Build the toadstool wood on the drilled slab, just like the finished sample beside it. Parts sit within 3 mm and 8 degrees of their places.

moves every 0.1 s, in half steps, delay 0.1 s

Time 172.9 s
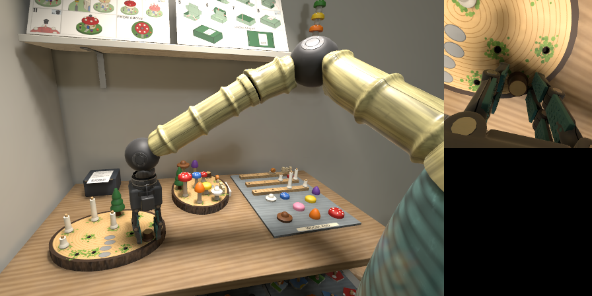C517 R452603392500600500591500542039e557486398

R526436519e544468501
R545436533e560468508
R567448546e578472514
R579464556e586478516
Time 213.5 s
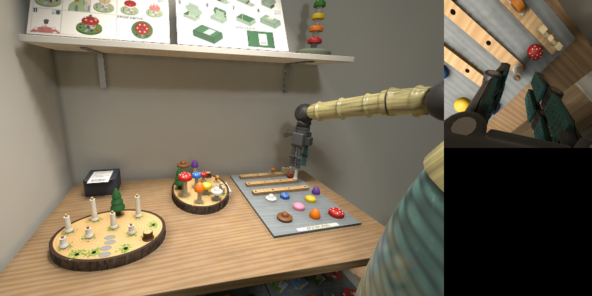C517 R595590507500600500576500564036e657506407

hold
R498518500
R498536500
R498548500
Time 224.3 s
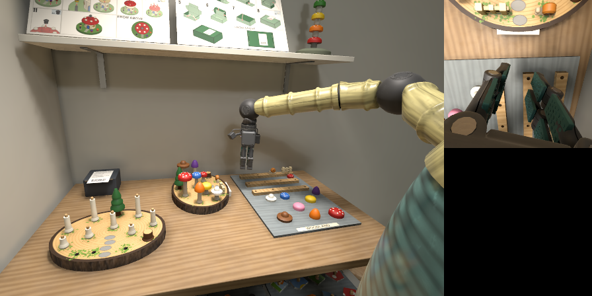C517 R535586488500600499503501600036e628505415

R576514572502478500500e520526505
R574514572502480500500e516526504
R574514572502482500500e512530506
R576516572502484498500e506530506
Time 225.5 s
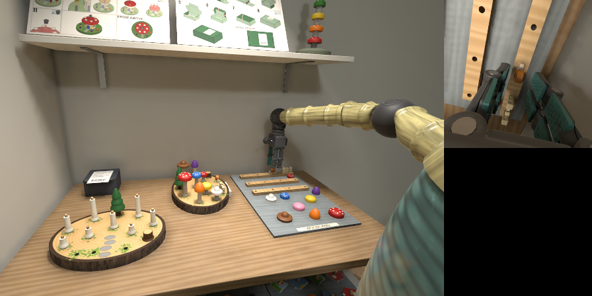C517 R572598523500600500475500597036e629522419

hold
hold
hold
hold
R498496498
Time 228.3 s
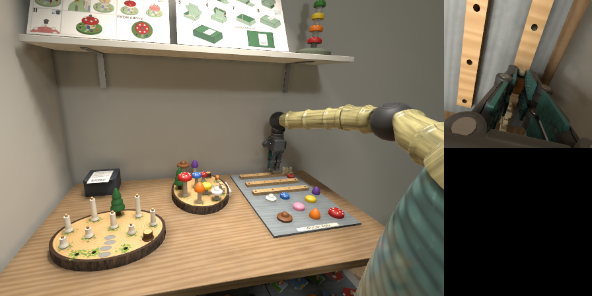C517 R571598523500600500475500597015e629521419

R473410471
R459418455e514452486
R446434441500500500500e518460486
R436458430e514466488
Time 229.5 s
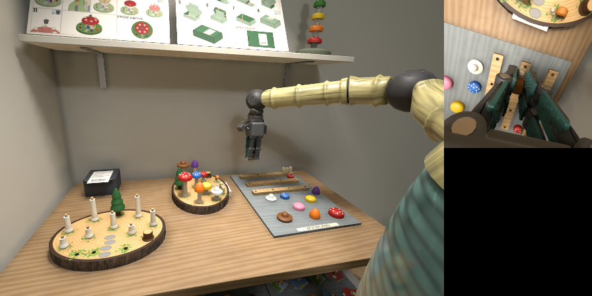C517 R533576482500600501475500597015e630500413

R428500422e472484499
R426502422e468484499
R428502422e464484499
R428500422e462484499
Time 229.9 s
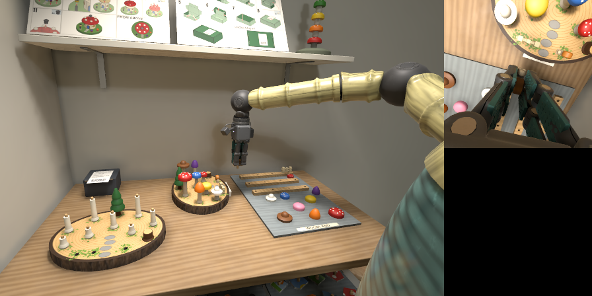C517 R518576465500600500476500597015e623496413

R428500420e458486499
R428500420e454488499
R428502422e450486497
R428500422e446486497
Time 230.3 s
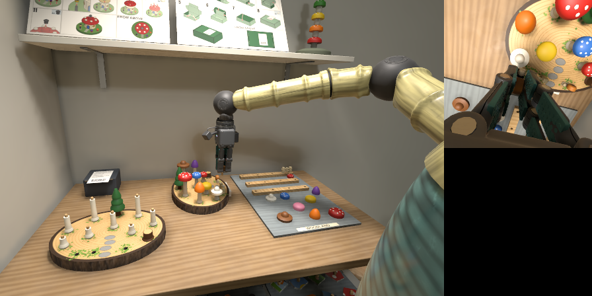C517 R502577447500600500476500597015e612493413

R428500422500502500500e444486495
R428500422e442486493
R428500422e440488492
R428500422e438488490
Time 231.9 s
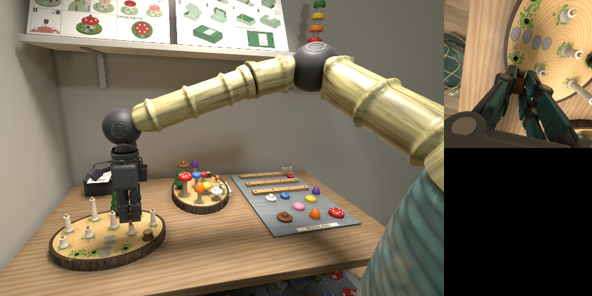C517 R442589382501600500478500597015e553492399

R494550492e486530506
R500532498
hold
hold
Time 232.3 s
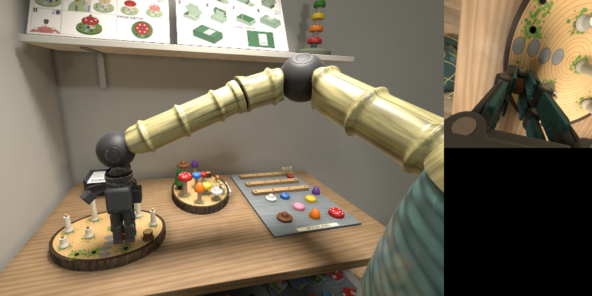C517 R441599381500600500477500597015e551497400

hold
hold
R500500502
R502502502
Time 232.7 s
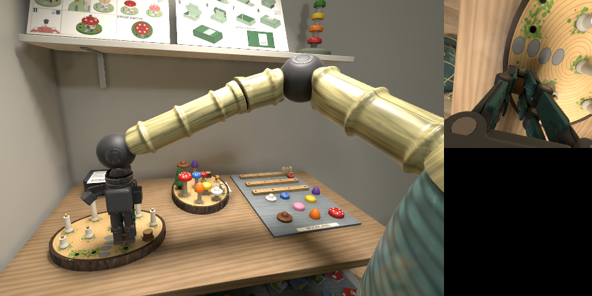C517 R441599381500600500477500597015e551497400

hold
hold
hold
R500502500
R500506500
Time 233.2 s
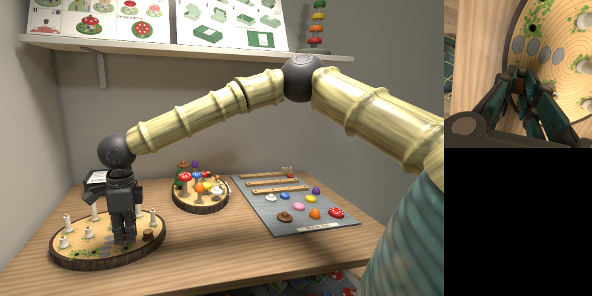C517 R441600381500600500477500597015e551497400

R500512500
R500516500
R500520500
R500522500
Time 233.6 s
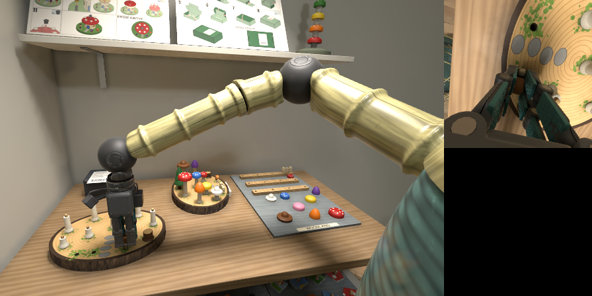C517 R441602381500600500477500597015e550498400

R500522500
hold
R500502502500500500500
hold
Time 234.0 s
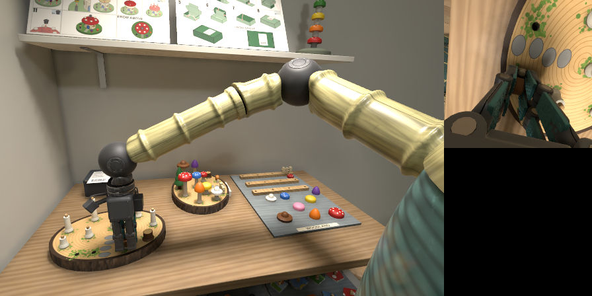C517 R441605381500600500477500597015e550499400

R500502502500500500521
hold
hold
hold
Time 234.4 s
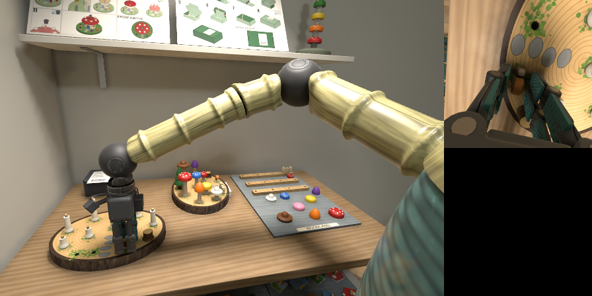C517 R441605381500600500477500597036e550499400

R500494498
R500478498
R502460502e512484500
R508438506e520474501
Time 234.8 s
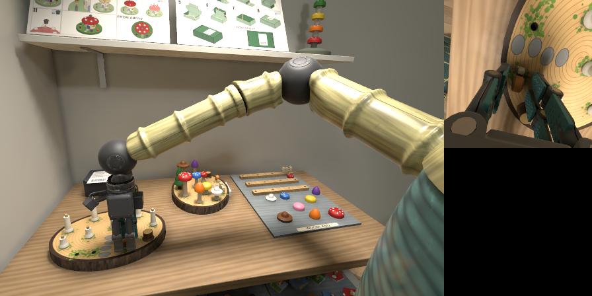C517 R441600381500600500477500597036e551497400

R516422514e532464501
R531418531e550460505
R547424545e564464512
R560444560e572474518
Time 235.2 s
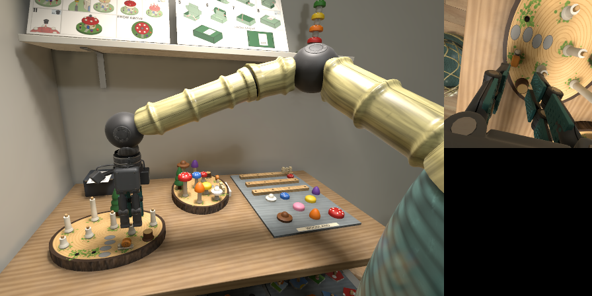C517 R448583388500600500477500597036e561489401

R570468570e577488524
R574488574e579500526
R574498576e577504524
R576504574500498498500e577508522
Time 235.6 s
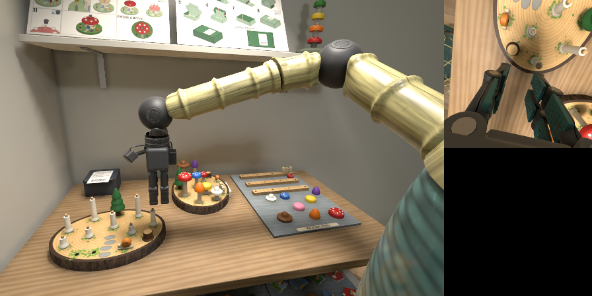C517 R462579402500600500477500597036e575487406

R576504574e576508518
R576506576e576510516
R576506574500500500500e574510514
R576506574e572510512
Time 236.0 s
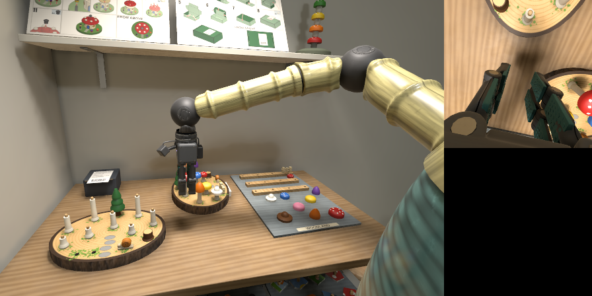C517 R481581420500600500477500597036e596490411

R576504574e570512510
R574504574e566514508
R574504574e564516506
R576506576e562514504
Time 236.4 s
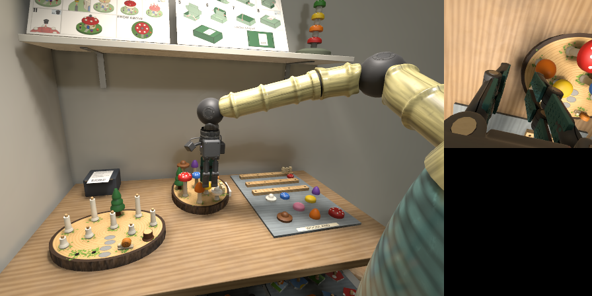C517 R497582437500600499477500597036e611493413

R576506574e560516504
R576504574e556516501
R576504574502498500500e552516499
R576506574e550518499
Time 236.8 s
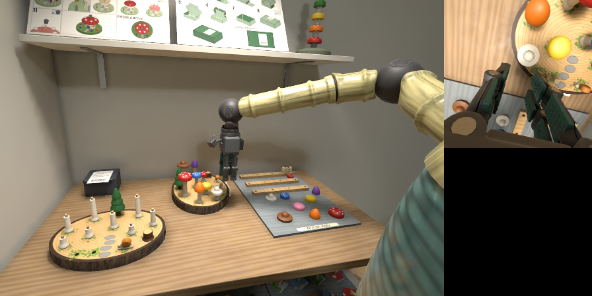C517 R514583454499600500476500597036e624497413

R576506574e546518499
R574506574500500498500e540518499
R574504574e536518499
R574504574e536520499
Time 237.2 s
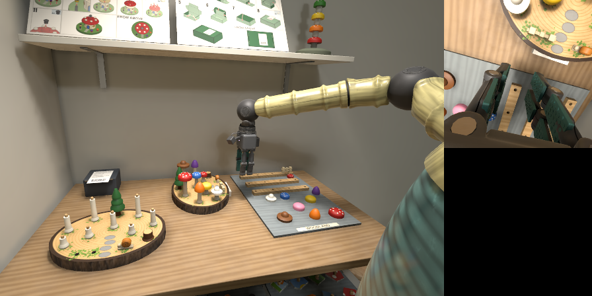C517 R531584470500600499476501597036e634501413

R576504574
R576504574
R574504574e524518499
R576506574e522522501
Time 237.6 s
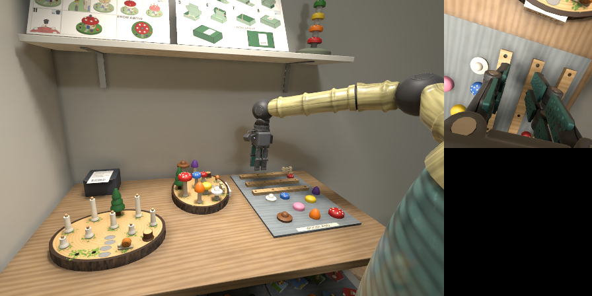C517 R548585487500600499476501597036e640505413

R576506574502498500500e516522502
R576504574e510520504
R574504574e504518504
R574506574e498520506
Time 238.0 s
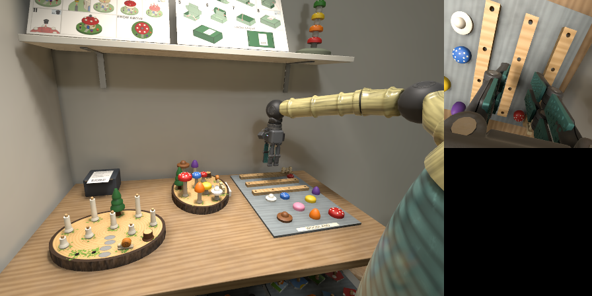C517 R565587504499600499475500597036e642510413

R574506574e494524508
R574510574e486528512
R572516572e480528511
R564524564e476534515
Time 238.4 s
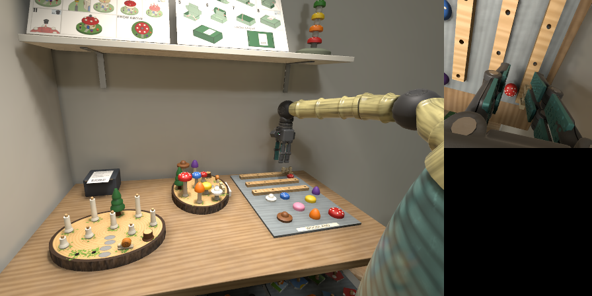C517 R582589520499600499475501597036e639516416

R553530551
R531534533
R512530516
R500518504
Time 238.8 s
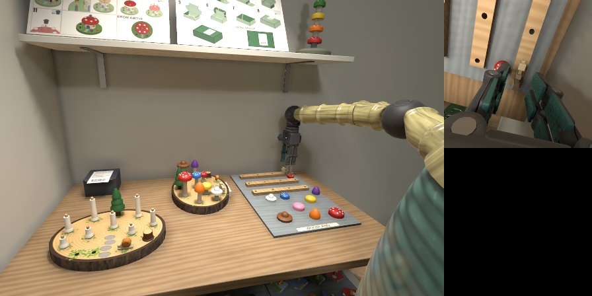C517 R590596528499600499475500597036e635523418

hold
hold
hold
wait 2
R498496498
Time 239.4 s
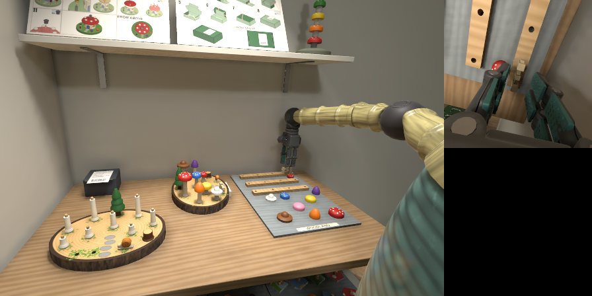C517 R590597528500600500475500597036e635523418

R498496496
hold
hold
hold
R498512498
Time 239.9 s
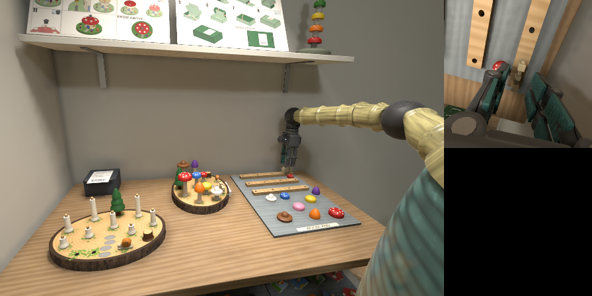C517 R590597528500600500475500597036e636523418

R498524498
R498532500
R498532500
R498526498
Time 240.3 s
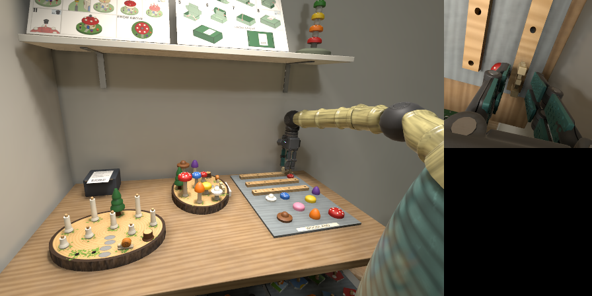C517 R590602528500600500475500597036e635525418

R500516498
hold
hold
hold
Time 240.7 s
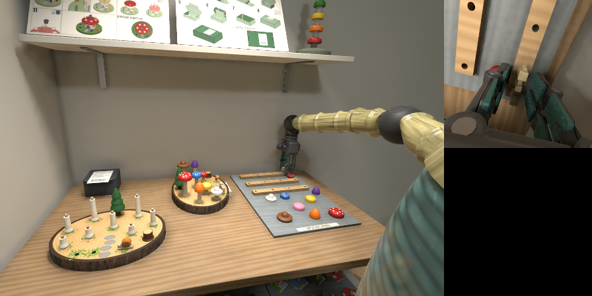C517 R590606528500600500475500597036e635526418

R498498500500500500464
hold
R498500498
hold
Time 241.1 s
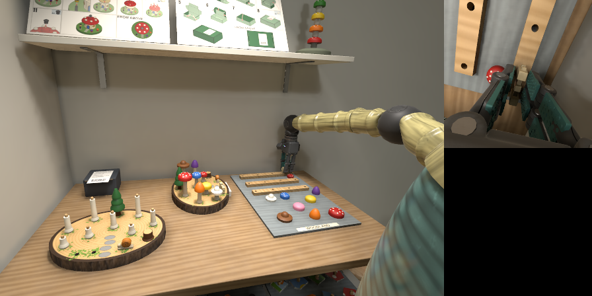C517 R590606528500600500475500597011e635526418

hold
hold
R500490500
R500472500e502494500
R496448498e504482496
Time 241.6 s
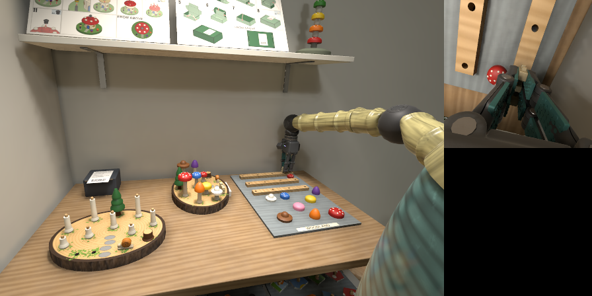C517 R590603528500600500475500597011e635526418

R494426494e504466494
R484410486e506456492
R471406473e510450488
R453418459e512452488
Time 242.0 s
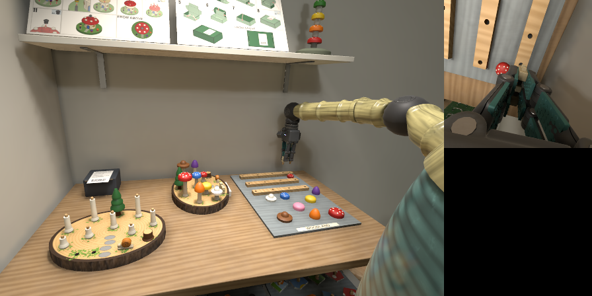C517 R586586525500600501475499597011e637517416

R437436444e514454486
R426458436e510462488
R422476432e506472492
R418490430498500500500e500478494
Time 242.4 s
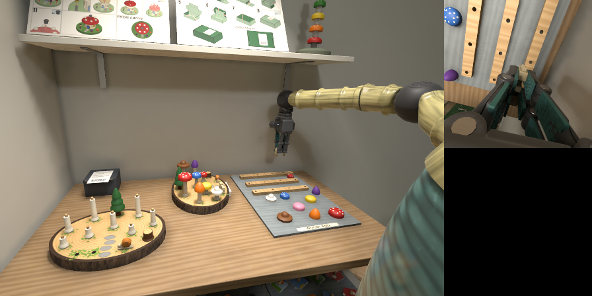C517 R571576512500600501475499597011e640508413

R418498428e496480496
R416500428e492484498
R416502428e488484498
R418502428e482484500
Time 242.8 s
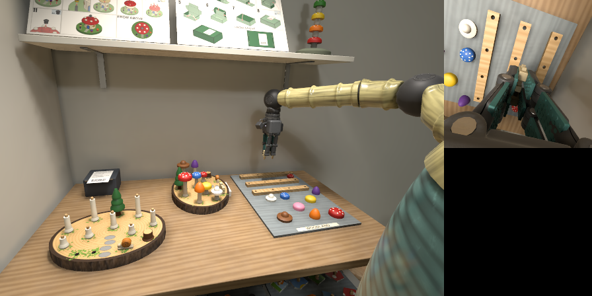C517 R553576496500600500475500597011e639503413

R418500428e480486499
R418500428e476486501
R418500428e470484501
R418500428e466484501
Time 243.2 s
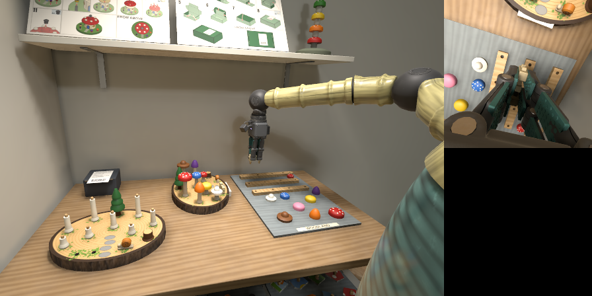C517 R536576480500600500475500597011e633500413

R420502428e462486503
R420500430e460488503
R420500430e458486501
R420502430500502500500e452486501
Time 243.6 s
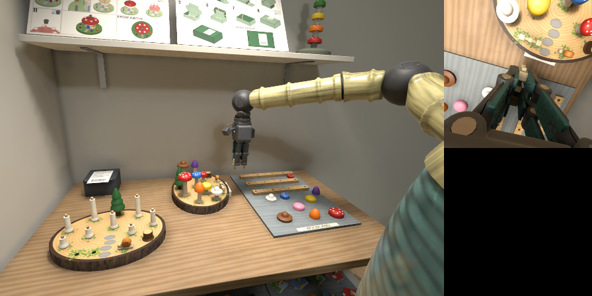C517 R518576465500600500475500597011e624496413

R418500428e448486501
R418498428e446486499
R420500430e444488499
R420500430e442488497
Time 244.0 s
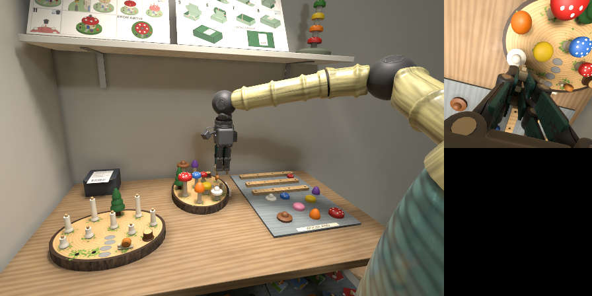C517 R500576449501600501476500597011e612493413

R420500428e436490496
R418500428e434490494
R418500428e432490492
R420500430e432492490
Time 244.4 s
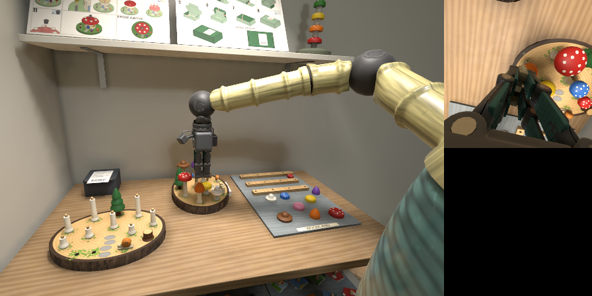C517 R482577433501600500476500597011e597491411

R422502430e430494488
R420502430498502502500e428494486
R420500430e426496484
R420500430e424496480
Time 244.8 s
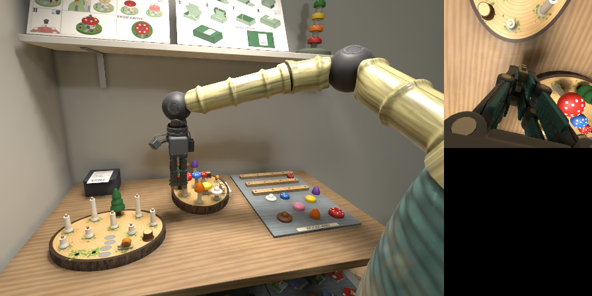C517 R465577418500600500477500597011e581489408

R420502428500500500500e423500478
R420500428e423500476
R420500428e423500472
R420500430e423504470
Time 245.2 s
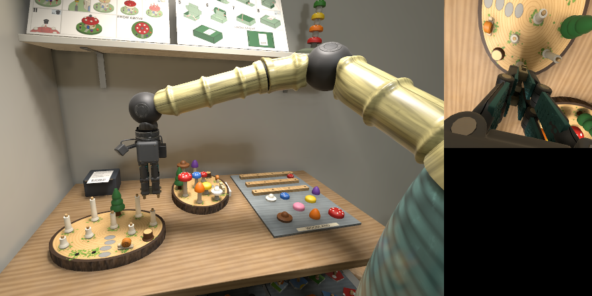C517 R447577402501600500477500597011e563489402

R420502430e423506468
R420506430e423510466
R420512428e421512462
R426526432e427520464
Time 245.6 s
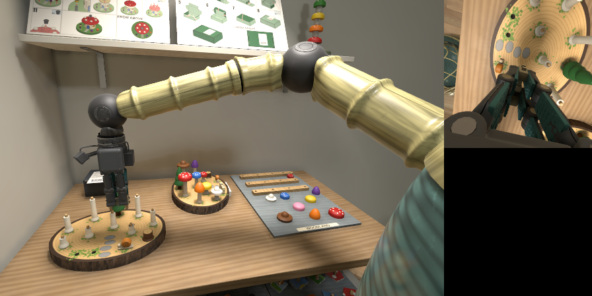C517 R429579387501600500477501597011e545491394

R432544438e429530466
R445564453e439538474
R463574469e454542485
R482558484500502502500e476532495
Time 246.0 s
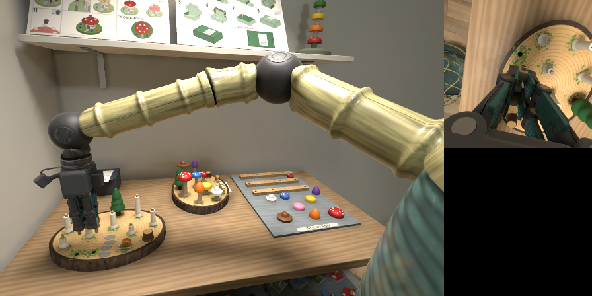C517 R417591376501600500477500597011e531499388

R496528494
hold
hold
R500500500
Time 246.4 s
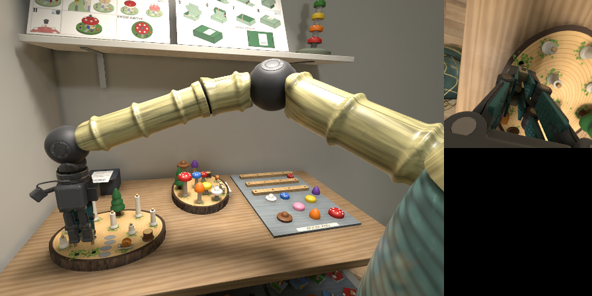C517 R416595375500600500477500597011e530501388

hold
hold
R502500500
hold
hold
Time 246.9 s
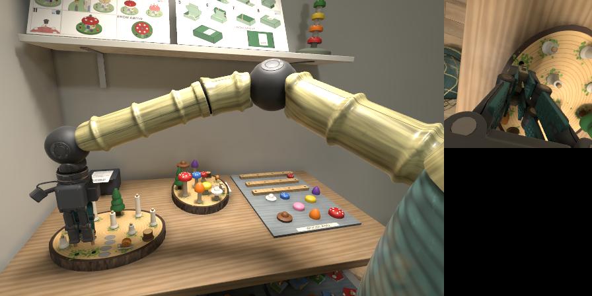C517 R417595375500600500477500597011e530501388

hold
R500516500
R500530500
R500524500
hold
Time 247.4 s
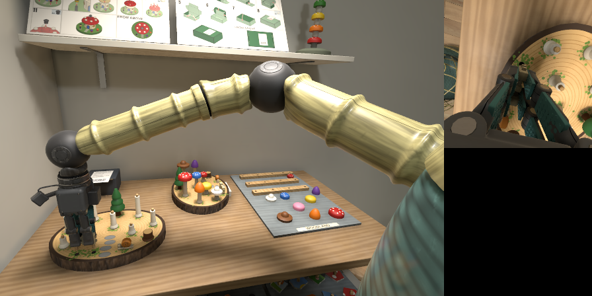C517 R416599375500600500477500597011e530503389

hold
hold
hold
R498504500
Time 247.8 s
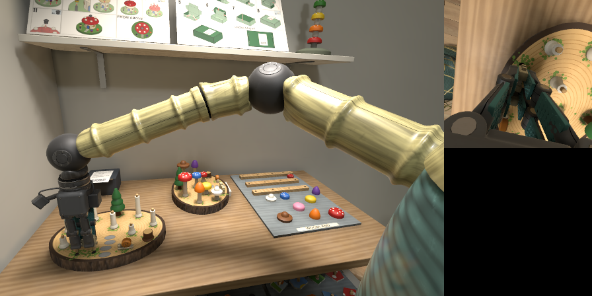C517 R417599375500600500477500597011e530503389

R498506498
R500510498
R500514500
R500520500
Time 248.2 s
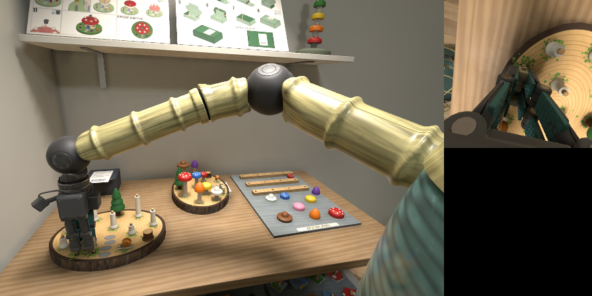C517 R416602375500600500477500597011e529504388

R500522500e498516504
R500514500
hold
hold
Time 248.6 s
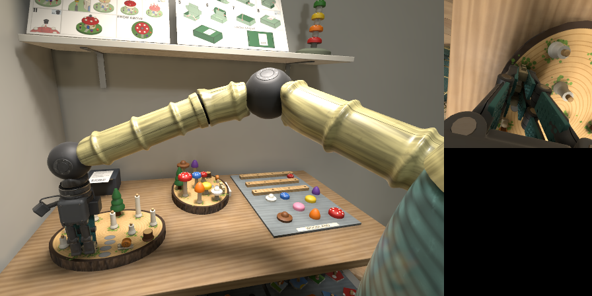C517 R416604375500600500477500597011e529506389

R500504500500500500540
R500504500500500500540
R500502500500500500540
R500498498500500500525
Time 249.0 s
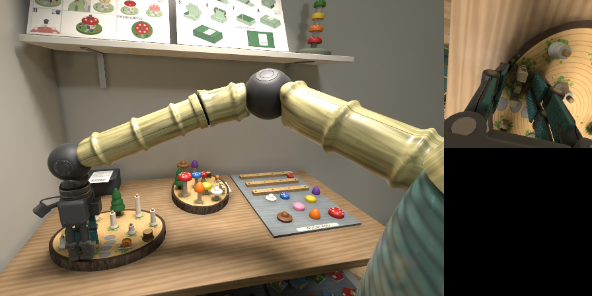C517 R416605375500600500477500597051e529506389

hold
R500500500
R500490500
R502472500500498500500
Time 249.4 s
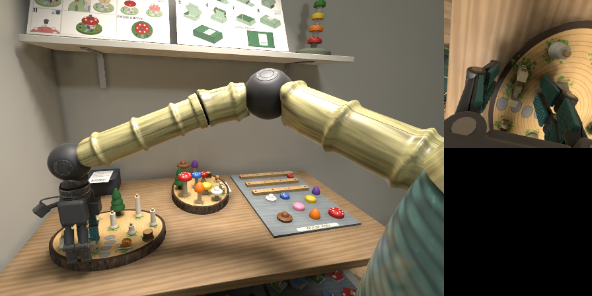C517 R416604375500600500477500597064e529506389

R508448504500496500500
R516432510500494500500e528466509
R535428521500490500500e546462519
R559438536500488500500e565462530
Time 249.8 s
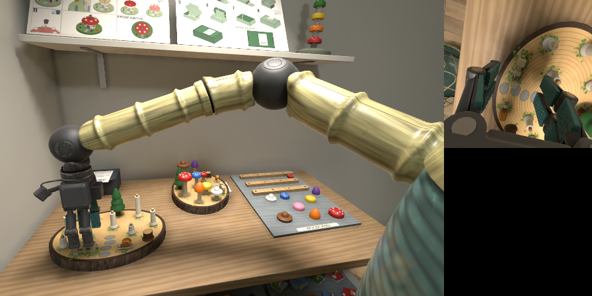C517 R420591378500600500473500596064e535498391

R575456546500486500500e579468538
R585478552500484500500e583480542
R589494554500482498500e585488542
R591504554500482498500e587496540
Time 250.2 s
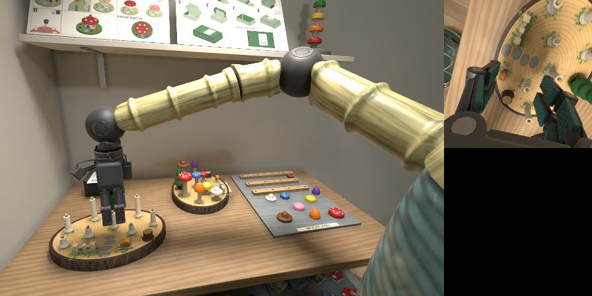C517 R438585389500600500461500592064e553493400

R591508554500482498500e587500538
R591510552498482498500e587504536
R589510552498480500500e587504532
R589512554500478500500e587508528
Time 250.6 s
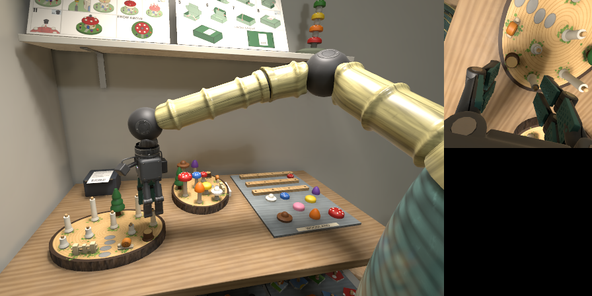C517 R458587400500600500448500586064e573493408

R589510554500478498500e587508524
R589508552500480498500e587510522
R589508552500480500500e590514520
R589510554500478500500e588512514
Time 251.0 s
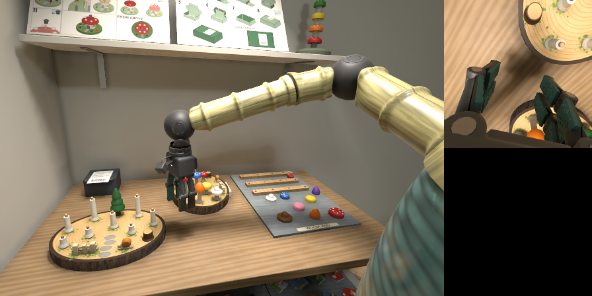C517 R478589412499600500435500576064e593496413

R591510554500478498500e586512510
R589508552500478498500e586514508
R587508552500478498500e586516506
R589510554500478500500e584516502
